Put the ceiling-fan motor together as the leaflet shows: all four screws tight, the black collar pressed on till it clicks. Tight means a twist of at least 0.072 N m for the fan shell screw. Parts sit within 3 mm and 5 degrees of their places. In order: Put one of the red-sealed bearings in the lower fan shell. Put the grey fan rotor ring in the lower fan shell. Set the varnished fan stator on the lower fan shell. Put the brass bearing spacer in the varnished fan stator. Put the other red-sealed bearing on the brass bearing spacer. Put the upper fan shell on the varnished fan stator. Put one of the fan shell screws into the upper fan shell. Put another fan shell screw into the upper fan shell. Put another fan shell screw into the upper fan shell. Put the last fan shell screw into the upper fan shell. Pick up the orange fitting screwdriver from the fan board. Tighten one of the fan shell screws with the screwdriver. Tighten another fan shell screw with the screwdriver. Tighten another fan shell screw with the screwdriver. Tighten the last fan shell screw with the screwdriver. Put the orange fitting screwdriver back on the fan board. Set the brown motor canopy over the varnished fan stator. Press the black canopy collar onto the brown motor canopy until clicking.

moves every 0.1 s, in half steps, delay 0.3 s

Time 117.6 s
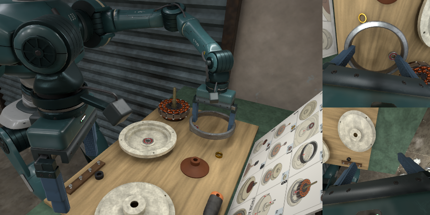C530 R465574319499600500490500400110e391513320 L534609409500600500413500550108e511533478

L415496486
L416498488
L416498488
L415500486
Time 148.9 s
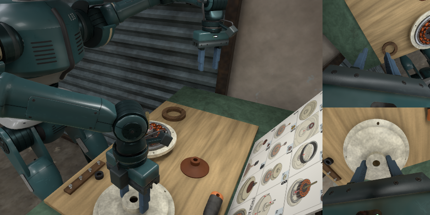C530 R484607340500600500574500433052e415528324 L540574443500600500406500466045e504515510

R503422556500512500500e507456519
R505428562500512500500
R505442574500512500500
R507458582500512500500
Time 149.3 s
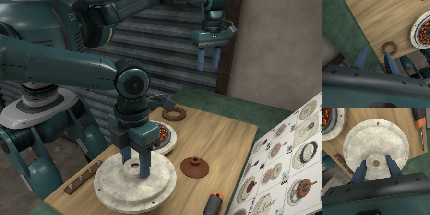C530 R485590351500600500569500427052e416518328 L540574443500600500406500466045e504515510

R506476592500512500500
R507488594502510499500
R505496595502510499500e537482543
R505496595500510500500
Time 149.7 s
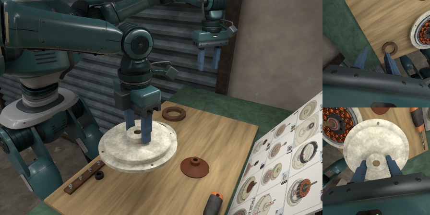C530 R486581367500600500562500421052e421512334 L540574443500600500406500466045e504515510

R506494596500510500500
R507494594500510500500
R506494585500510500500
R503496571500508500500
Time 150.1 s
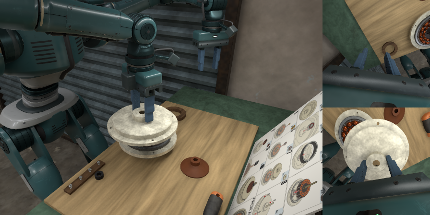C530 R487581387500600500556500417052e429509344 L540574443500600500406500466045e504515510

R501496544502504499500
hold
hold
hold
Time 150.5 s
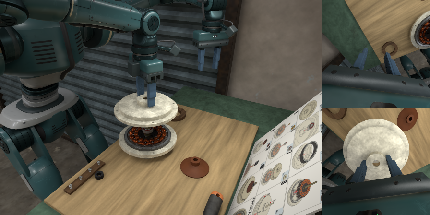C530 R488580402500600500551500414052e435508352 L540574444500600500406500466045e504515510

R500514500498500501500
R501530502
R501544502498500501500
R500548500
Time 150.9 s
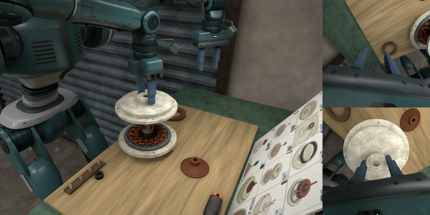C530 R488581402500600500551500414052e435508352 L540574443500600500406500466045e504515510

R500544500
R498534501e509514504
R498530501e508510505
R497532499e508510505
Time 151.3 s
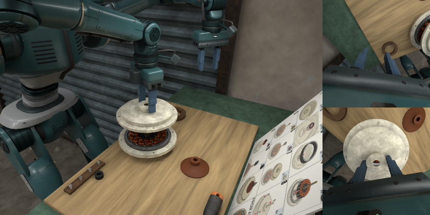C530 R489592402499600499551500414052e438513353 L540574443500600500406500466045e504515510

R500536500
R500538500
R500526500
hold
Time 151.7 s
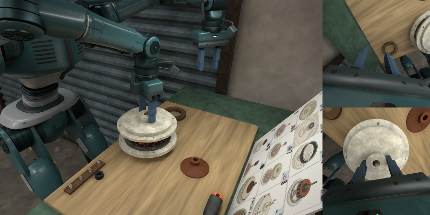C530 R488598402499600499551500414052e440516354 L540574443500600500406500466045e504515510

hold
hold
R499500498
R501506497
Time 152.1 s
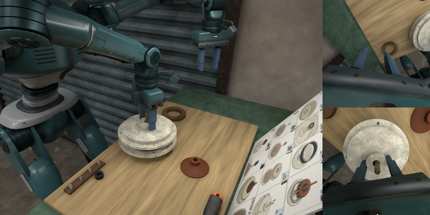C530 R489603402499600499551500414052e441518354 L540574443500600500406500466045e504515510

R501512497
R500512500
R500514500
R500512500
R500508500
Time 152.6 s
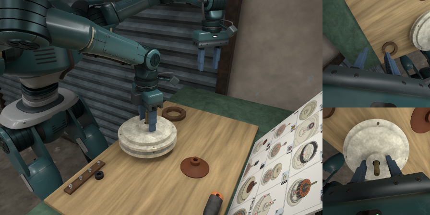C530 R489605402499600499551500414052e441519354 L540574443500600500406500466045e504515510

hold
hold
R498502501500500500511
hold
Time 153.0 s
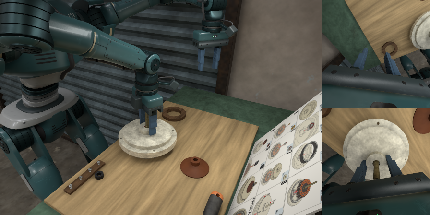C530 R489607402499600499551500414052e442520354 L540574443500600500406500466045e504515510

hold
R500500500
R499488498
R499464498
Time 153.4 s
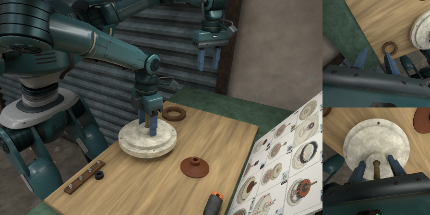C530 R489607402499600499551500414063e442520354 L540574443500600500406500466045e504515510

R487456489500512500490
R463470473500530500500
R441494456500546500476
R428512445500556500500
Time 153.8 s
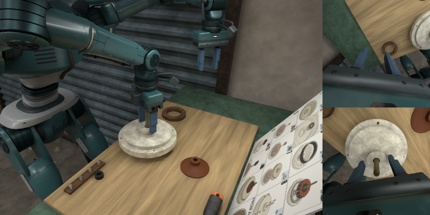C530 R488602401500600499548499413062e440517353 L540574444500600500406500466045e504515510

R421522442500562500480e446472453
R418524442501564502500e446476456
R420524441500564500491
R421524442500562500500e439508441
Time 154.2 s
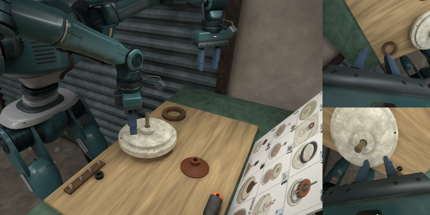C530 R471604389500600500507500400025e430511343 L540574443500600500406500466045e504515510

R434528451500552500500e443534436
R454536467500536500500e463550450
R476532484500518500500e484538473
Re497520490
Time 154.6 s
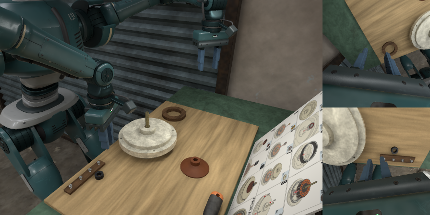C530 R457609378500600500467500406020e417512331 L540574443500600500406500466045e504515510

R499504498
hold
hold
R503518501e507524496
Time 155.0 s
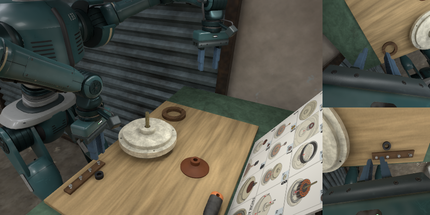C530 R455613377500600500462500408020e415517328 L540574444500600500406500466045e504515510

R504536500e507544489
R503540498e509542492
R501530497
R500516500
hold
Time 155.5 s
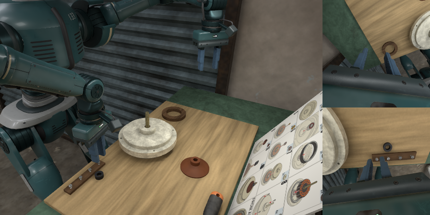C530 R455618376500600500462500407020e416524326 L540574443500600500406500466045e504515510

hold
R500500500500500500480
hold
hold
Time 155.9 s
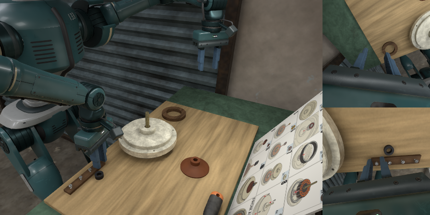C530 R455620376500600500462500407020e417525326 L540574443500600500406500466045e504515510

hold
hold
hold
R500488500
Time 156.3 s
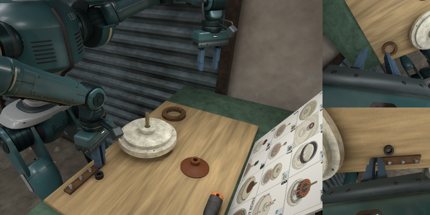C530 R455620376500600500462500407008e417525326 L540574443500600500406500466045e504515510

R500476500500502500500
R510464501500510500500
R522454501500520500500
R539440502500534500500
R553434503498548501500
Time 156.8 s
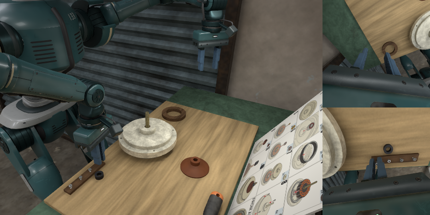C530 R456616377500600500460500409008e416523326 L540574443500600500406500466045e504515510

R570442505498558501500
R586458507500562500500e540480536
R593480507500560500500
R597494507500558500500
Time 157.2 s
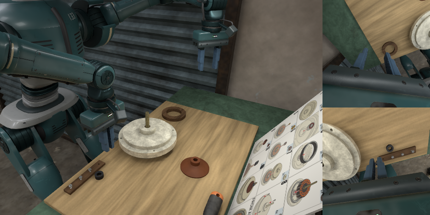C530 R466603377500600500433500426008e418517330 L540574443500600500406500466045e504515510

R591506508500554500500
R581514507499546498500
R556526504499532498500
R529532501501516497500
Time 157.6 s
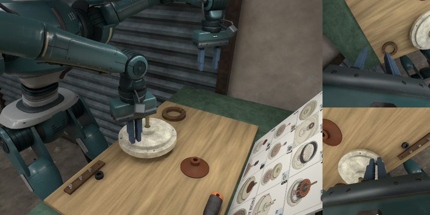C530 R488601379499600500407499464008e430518339 L540574443500600500406500466045e504515510

R509524499
R502510499
R500502500500500500500
hold
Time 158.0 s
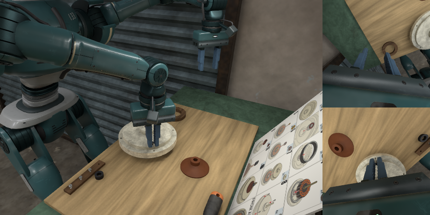C530 R494606380500600500403500475008e435523343 L540574443500600500406500466045e504515510

hold
R502504499
R503510501
R503514501
R503512501
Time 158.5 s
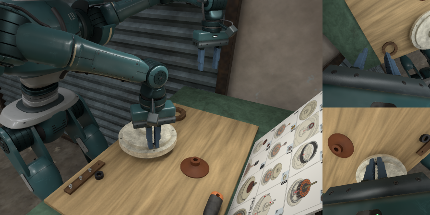C530 R494607379500600500403500475008e435523343 L540574443500600500406500466045e504515510

R500510500
R500510500
hold
hold
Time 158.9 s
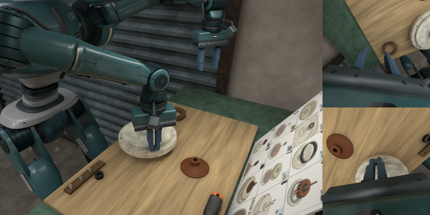C530 R494609380500600500403500475008e436524344 L540574443500600500406500466045e504515510

hold
R500504500
R500508500
R500512500
R500510500
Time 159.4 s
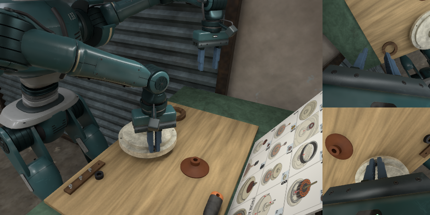C530 R495611380500600500403500475008e436525344 L540574443500600500406500466045e504515510

hold
hold
R502502499
R502498499
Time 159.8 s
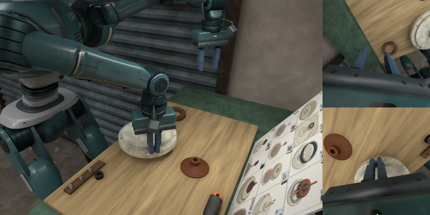C530 R494611380500600500403500475008e436526344 L540574443500600500406500466045e504515510

R502496499
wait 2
R502496499500500500510
R502496499500500500508
R500498500
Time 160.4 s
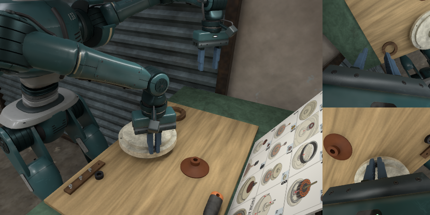C530 R494611380500600500403500475008e436526344 L540574443500600500406500466045e504515510

hold
R493490500500498500500
R484472496500492500500
R462456490500480500500
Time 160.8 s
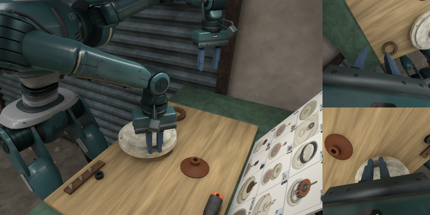C530 R495611380500600500403500474016e436526344 L540574443500600500406500466045e504515510

R437448484500466500500
R416456480500456500503
R404472476500452500500
R400492476500452500504e427482453
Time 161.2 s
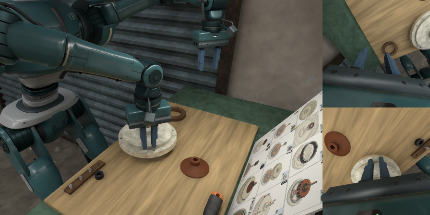C530 R485602377500600500409500458016e430520338 L540574443500600500406500466045e504515510

R397508475501452502500e427490455
R402524477501452502500
R409542477499452503500
R430554484498462501500
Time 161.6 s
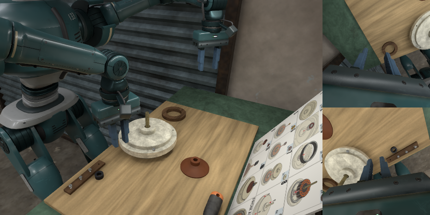C530 R464601372501600500429501429020e414515328 L540574444500600500406500466045e504515510

R455556492500474500500
R476542495501486502500e492530486
R490522499e498522492
hold
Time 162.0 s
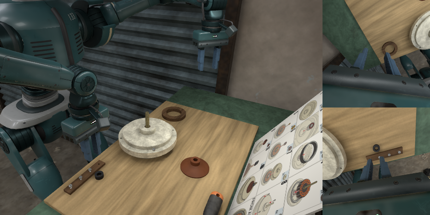C530 R451611369500600500449500414020e406520322 L540574443500600500406500466045e504515510

hold
hold
R502518499
R502536499e510530497
R500540500e509540495
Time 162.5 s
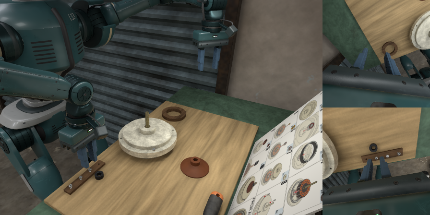C530 R451613369500600500449500414020e406523321 L540574444500600500406500466045e504515510

R500528500e504534495
R500516500
hold
hold
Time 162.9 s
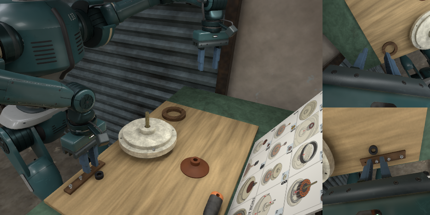C530 R451619369499600500449500414020e407529320 L540574443500600500406500466045e504515510

R500498500499500498480
hold
R500500500500500500500
hold
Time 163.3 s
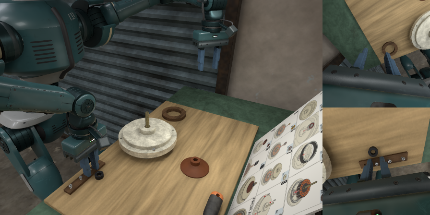C530 R451620369500600500449500414015e407530320 L540574443500600500406500466045e504515510

hold
hold
R500490500
R501476502
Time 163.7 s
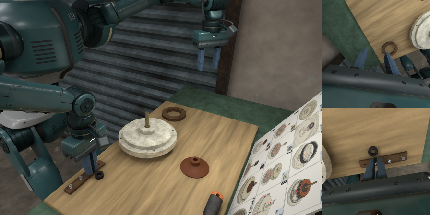C530 R451620369500600500449500414008e407530320 L540574443500600500406500466045e504515510

R510458506500496500500
R522442513500490500500
R537424522500482500500
R547412528500476500500
R556406534500472500500
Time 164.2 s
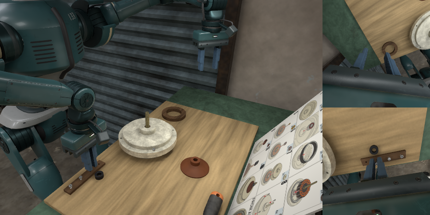C530 R453612370500600500452500412008e407526321 L540574443500600500406500466045e504515510

R559410537500472500500
R569424545501470502500e553466545
R579442551501470502500
R590464558500470500500 L500500500
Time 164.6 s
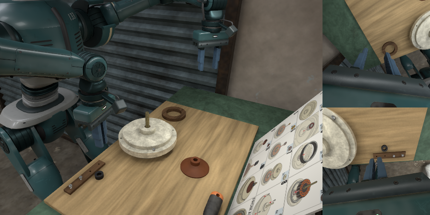C530 R464593377500600500469500405008e413518326 L540574443500600500406500466045e504515510

R597484561500470500500
R597506561501470497500
R594522560501472497500
R590542558501472497500
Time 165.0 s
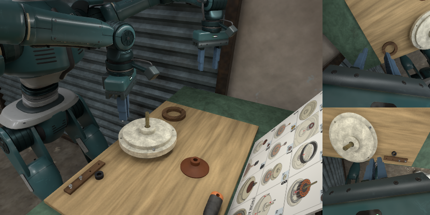C530 R479585387499600500488500401008e428516339 L540574443500600500406500466045e504515510

R585558552499472498500
R576570545499474498500
R566572540501476497500
R546566526501482497500
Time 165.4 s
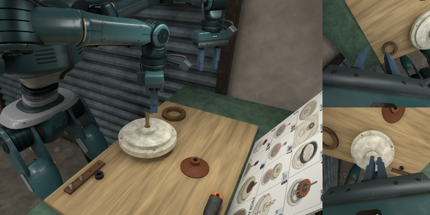C530 R500592401499600500512500401008e443524355 L540574443500600500406500466045e504515510

R524556513
R511534503499498498500
hold
R499502498
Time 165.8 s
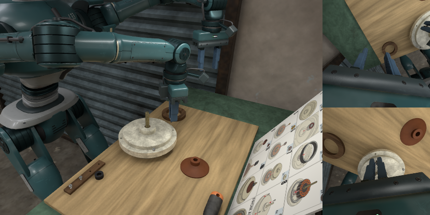C530 R510603407499600501524501403008e450535366 L540574443500600500406500466045e504515510

hold
hold
R500506500
R500512500
